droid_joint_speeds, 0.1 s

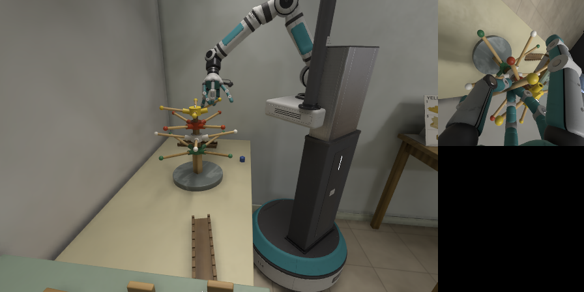R joints -43 23 107 40 65 -90, 313 435 346, -48 35 -80, -22 84 50, 6, tips 0 -11 145, 92 -29 144, 6 10 145, -6 9 146, -91 -30 145. Torso joints 700. Base. Camera -560 1008 576, 75 -52 -41, -57 -82 0

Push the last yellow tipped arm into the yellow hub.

[-0.10, -0.16, 0.60, 0.87, 0.23, -1.25, 0.89, 0.000, 0.000, 0.000, 0.000, 0.000, 0.000, 0.000, 0.000, 0.000, 0.000, 0.000, 0.000, 0.000, 0.000, 0.000, 0.000, 0.000, 0.000, 0.00]
